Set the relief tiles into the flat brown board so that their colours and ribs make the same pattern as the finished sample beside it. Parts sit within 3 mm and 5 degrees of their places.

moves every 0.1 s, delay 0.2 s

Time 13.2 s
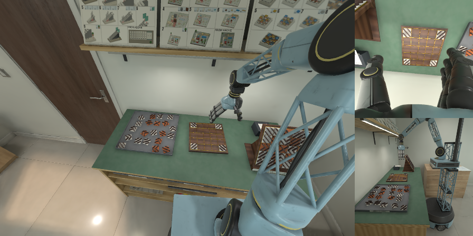C545 R576648402500600500400500505152t500408676i530590678m500590678r470590678e573511307 E504546

hold
E508502
E528508
E557516
E590525
E621534
E645540
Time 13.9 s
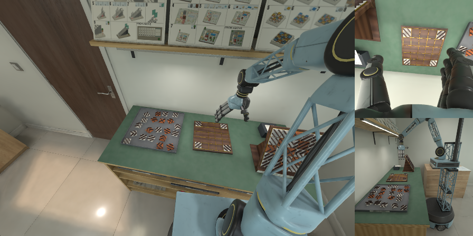C547 R590648395500600500401500513152t500408676i530590678m500590678r470590678e579511301 E509547

E660545
E664546
E659544
E644540
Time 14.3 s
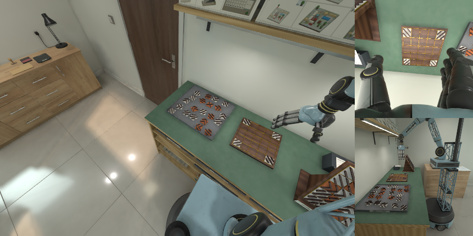C555 R660646328500600500422500562152t500408676i530590678m500590678r470590678e603508253 E539556

E621533
E589525
E554515
hold
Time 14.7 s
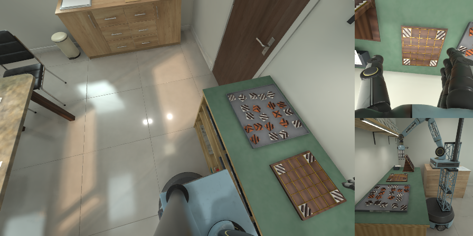C565 R684643221500600500473500596152t500408676i530590678m500590678r470590678e594506194 E575566

hold
hold
hold
hold
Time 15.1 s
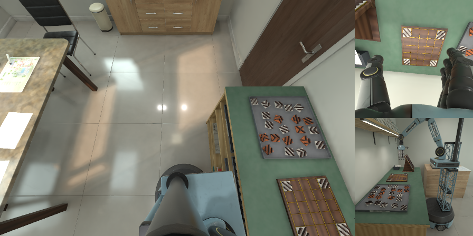C568 R678643188500600500491500600152t500408676i530590678m500590678r470590678e584506178 E586569

hold
E499500
E487497
E465493
E435486
E404479
E376473
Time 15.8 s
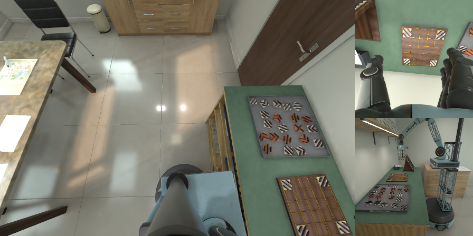C568 R680643195500600500487500599152t500408676i530590678m500590678r470590678e586506181 E584568

E354468
E337465
E328463
E327462
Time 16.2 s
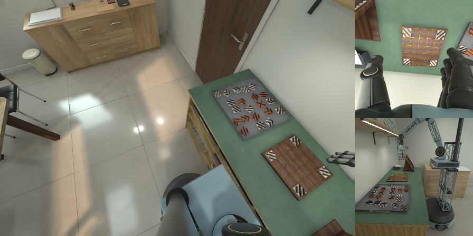C562 R682644275500600500446500584152t500408676i530590678m500590678r470590678e603507222 E558563

E333464
E348467
E369471
E396477
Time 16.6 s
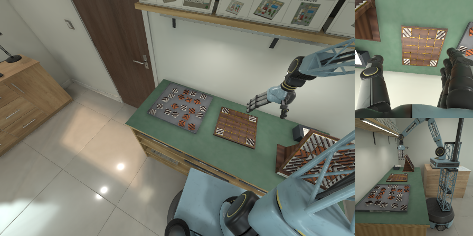C553 R614646381500600500404500528152t500408676i530590678m500590678r470590678e589509290 E517554

E428484
hold
hold
hold
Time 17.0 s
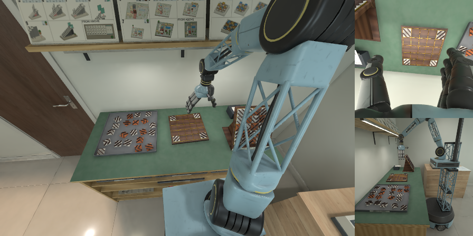C547 R532648416500600500402500480152t500408676i530590678m500590678r470590678e553510323 E489548

hold
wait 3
Ri500502499r500502499
Ri500509496r500509496
Ri500517491r500517491
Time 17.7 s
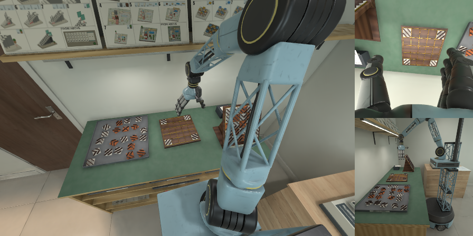C547 R521648417500600500403500474152t500408676i530590678m500590678r470590678e547511326 E486547

Ri500523488r500523488
Ri500520488r500520488
Ri500516489r500516489
Ri500510491r500510491
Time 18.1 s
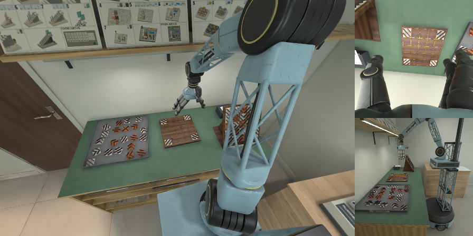C547 R521648417500600500403500474152t500407676i530612668m500590678r470612668e547511326 E486547

hold
hold
B500500501
B500500507
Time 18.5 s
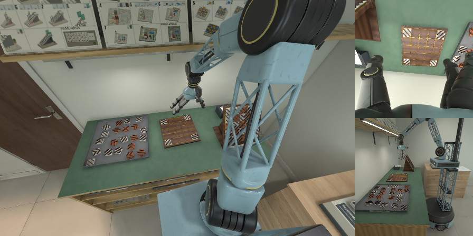C547 R521648417500600500403500474152t500407676i530623658m500590678r470623658e547511326 E486547

B500500516
B500500526
B500500535
R499500500 B500500544
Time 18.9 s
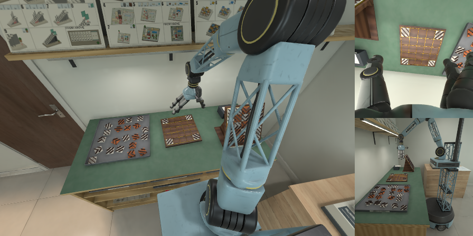C547 R521648417500600500403500474152t500407676i530625657m500590678r470625657e547511326 E486547

B500500553
R498500499 B500500560
B500500566
B500500572
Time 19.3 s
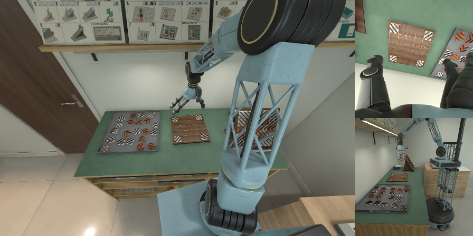C547 R520648417500600500403500474152t500407676i530625657m500590678r470625657e548511326 E486547

B500500577
B500500580
R499500500 B500500581
B500500582
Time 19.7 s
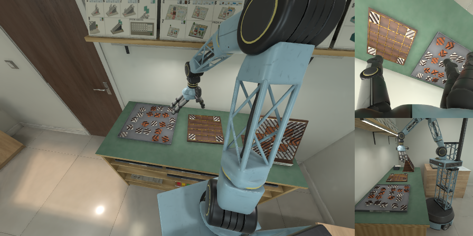C547 R520648417500600500403500474152t500407676i530625657m500590678r470625657e549511326 E486547

B500500582
B500500580
B500500577
R501499500 B500500573
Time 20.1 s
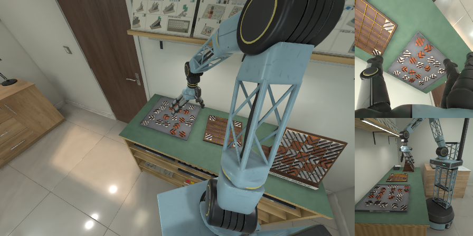C547 R520648417500600500403500474152t500407676i530625657m500590678r470625657e549511326 E486547

B500500568
B500500562
R501500500 B500500555
B500500547
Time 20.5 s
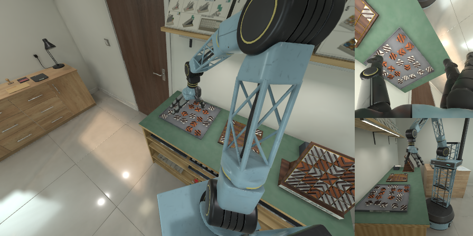C547 R520648417500600500403500474152t500407676i530625657m500590678r470625657e548511326 E486547

B500500538
R501500500 B500500529
B500500519
R501500500 B500500509
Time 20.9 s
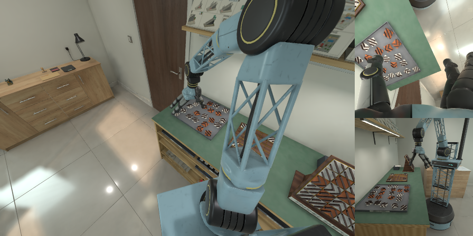C547 R520648417500600500403500474152t500407676i530625657m500590678r470625657e547511326 E486547

R502500500
B500500501
B500500503
B500500505
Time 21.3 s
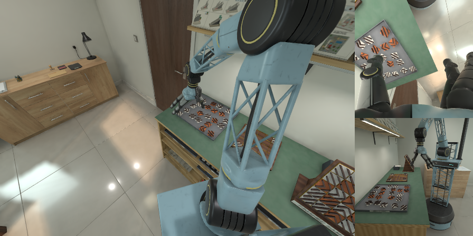C547 R521648417500600500403500474152t500407676i530625657m500590678r470625657e547511326 E486547

B500500507
B500500508
B500500510
B500500511
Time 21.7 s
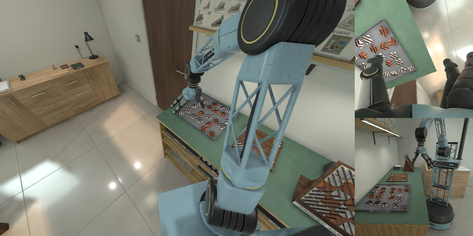C547 R521648417500600500403500474152t500407676i530625657m500590678r470625657e547511326 E486547

B500500513
B500500514
B500500515
B500500515
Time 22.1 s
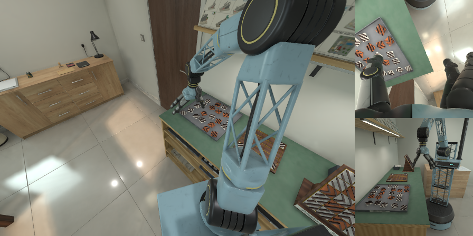C547 R521648417500600500403500474152t500407676i530625657m500590678r470625657e547511326 E486547

B500500516
B500500517
B500500518
B500500519
